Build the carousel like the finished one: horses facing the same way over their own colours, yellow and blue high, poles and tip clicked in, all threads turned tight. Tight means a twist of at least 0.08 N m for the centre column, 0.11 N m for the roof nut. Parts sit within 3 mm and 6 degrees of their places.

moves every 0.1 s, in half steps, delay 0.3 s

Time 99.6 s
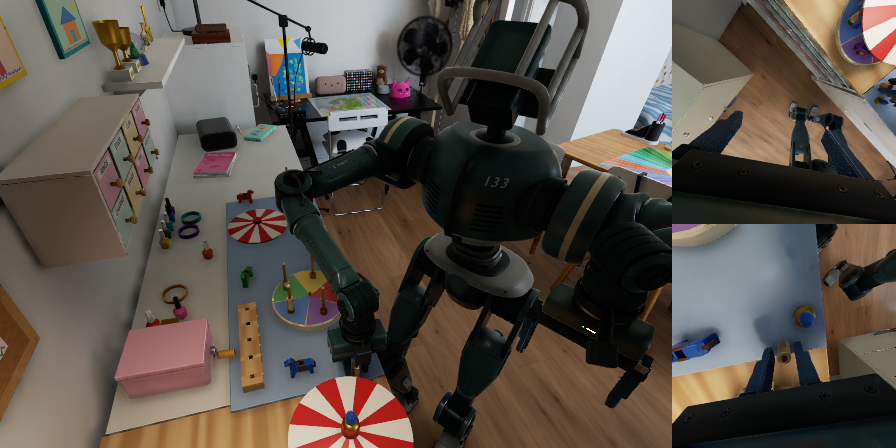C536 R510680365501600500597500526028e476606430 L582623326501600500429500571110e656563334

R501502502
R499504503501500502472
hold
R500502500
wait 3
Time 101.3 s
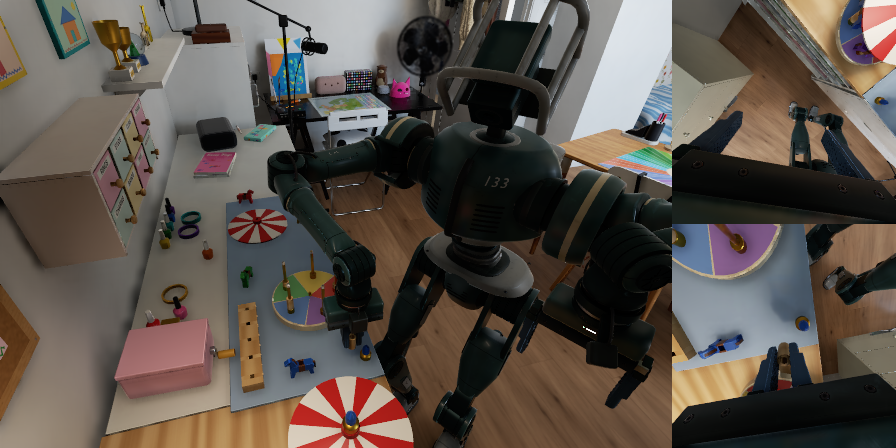C536 R507662373499600500597501526016e471597439 L582623326501600500429500571110e656563334

R466458589500500500500
R466464592
R466470592
R466474592
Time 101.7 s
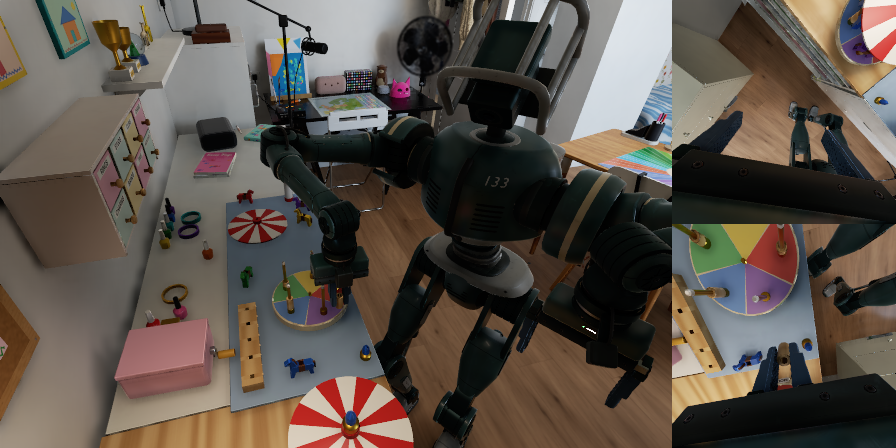C536 R500650391499600500597501526016e465589457 L582623326501600500429500571110e656563334

R465482595
R465488595
R466496592
R467506587500500500500
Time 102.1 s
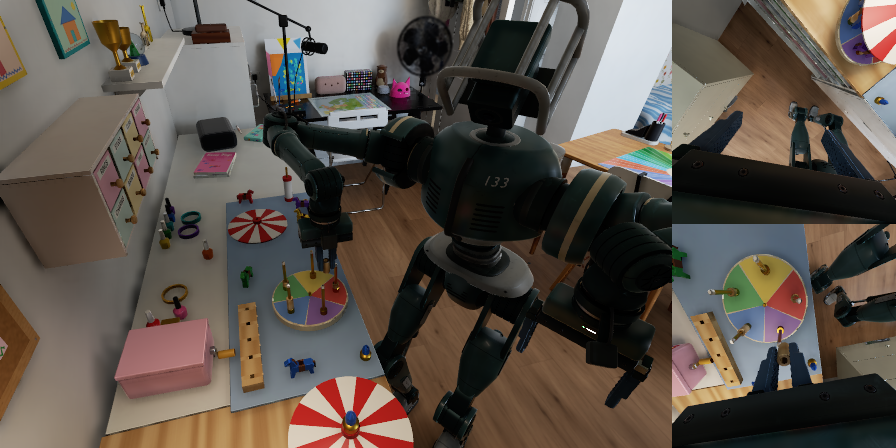C536 R493643411499600499597501526016e464589481 L582623326501600500429500571110e656563334

R476518567
R485528545
R492532521
R497528507
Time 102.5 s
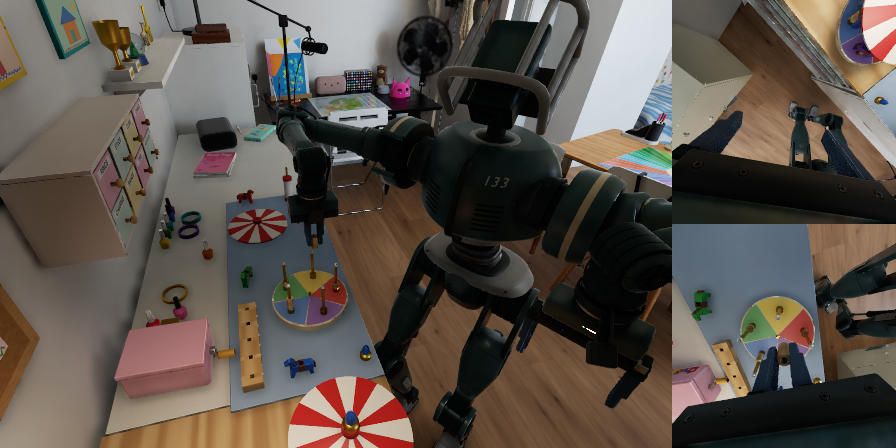C536 R485642430499600498597501526016e470594505 L582623326501600500429500571110e656563334

R500516500
hold
hold
hold
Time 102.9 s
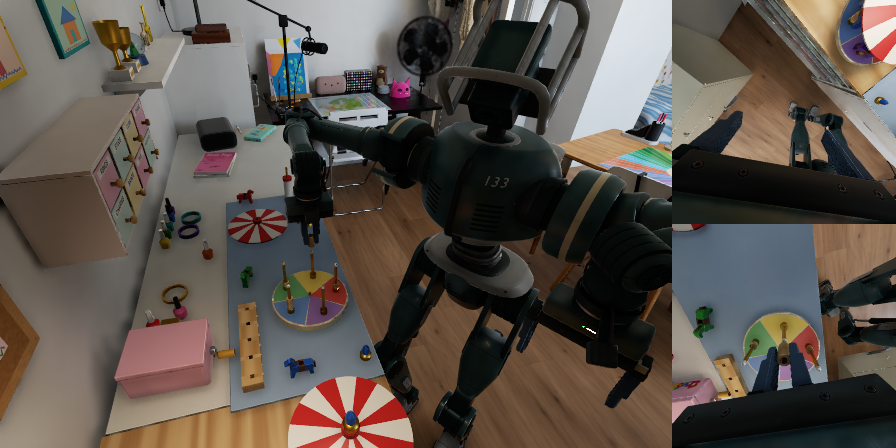C536 R483647437499600499597501526016e473597512 L582623326501600500429500571110e656563334

hold
R500506500
R500514500
R498520501
R498522501
R500528500
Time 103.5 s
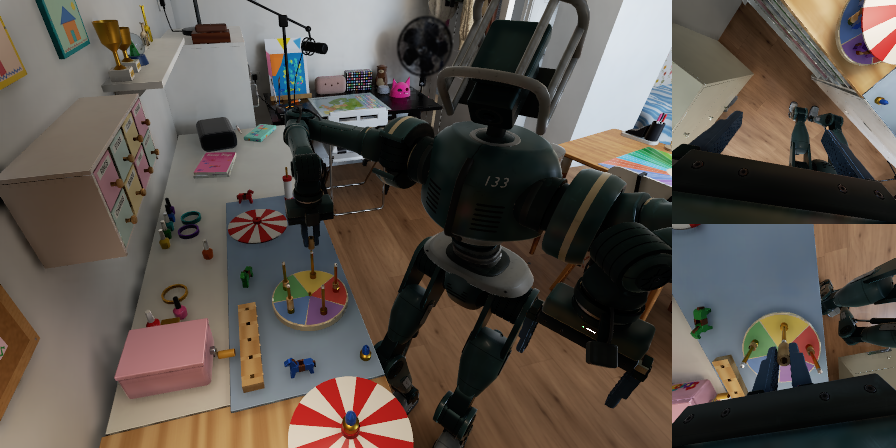C536 R483649436499600499597501526016e473597512 L582623326501600500429500571110e656563334

R500536500
R500550500e500506496
R500560500e498504497
R500558500
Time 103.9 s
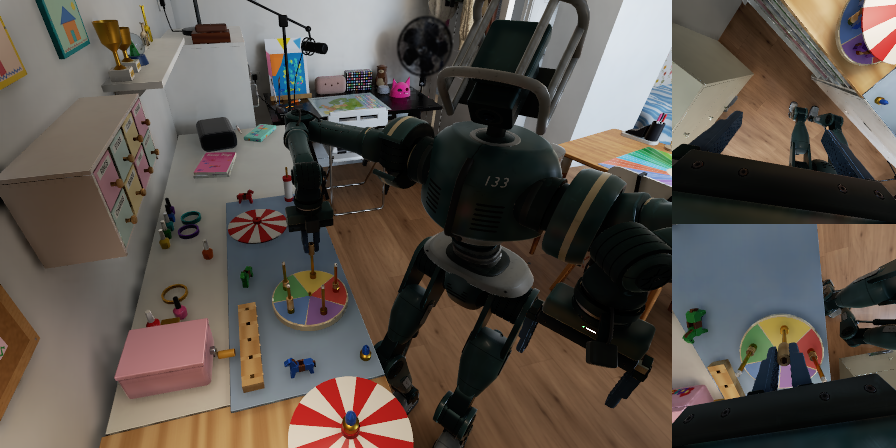C536 R483654437499600499597501526016e473598512 L582623326501600500429500571110e656563334

R500552500
R500538500
R500522500
R500510500
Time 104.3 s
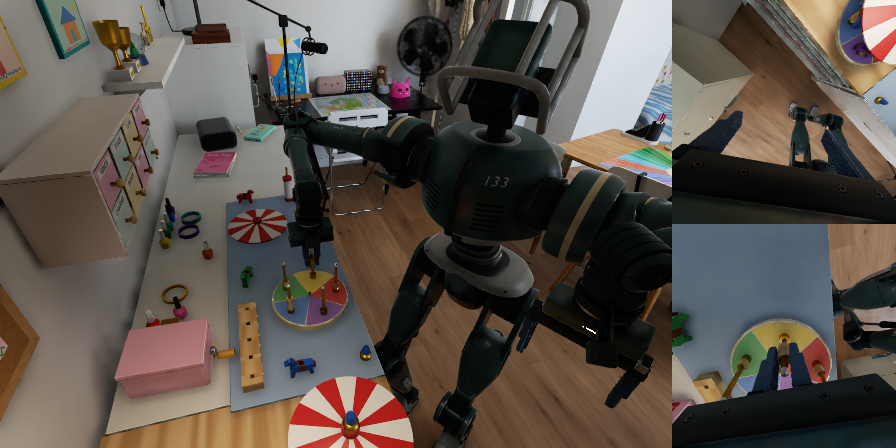C536 R483666436499600499597501526016e473600511 L582623326501600500429500571110e656563334

hold
hold
R500500500500500500512
hold
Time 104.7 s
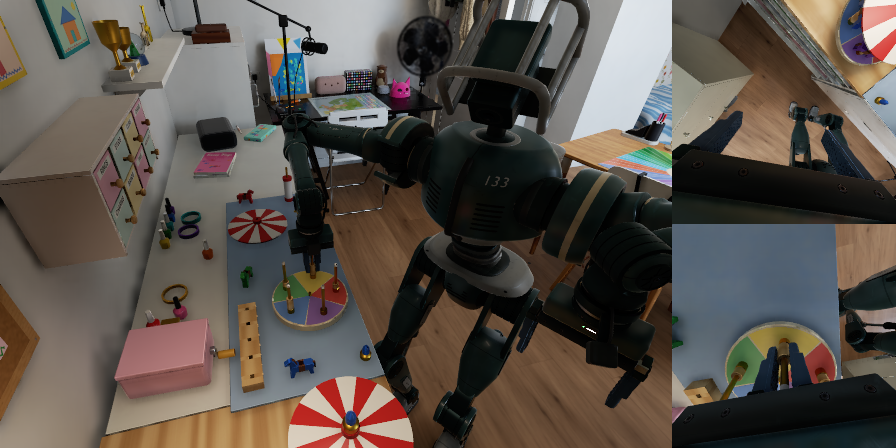C536 R483671436499600499597501526016e472601510 L582623326501600500429500571110e656563334

hold
hold
R500494500
R500482500
R500458500
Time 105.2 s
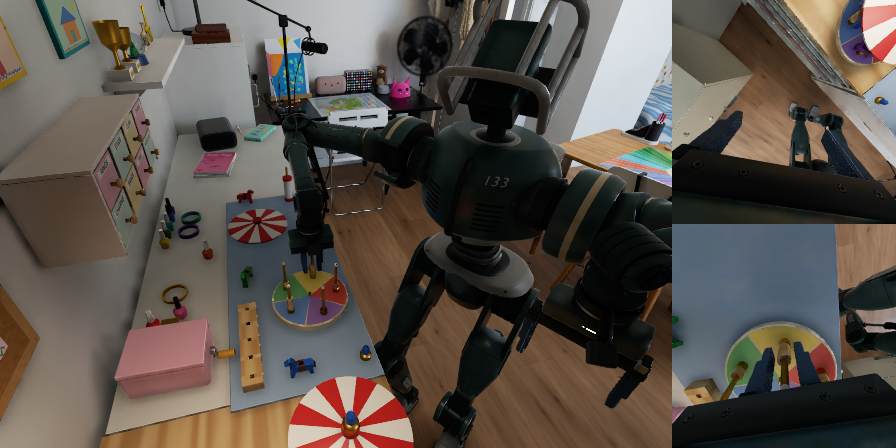C536 R483672436499600499597501526028e472601510 L582623326501600500429500571110e656563334

R499432498
R499422498
R501426502
R497442518501502497500
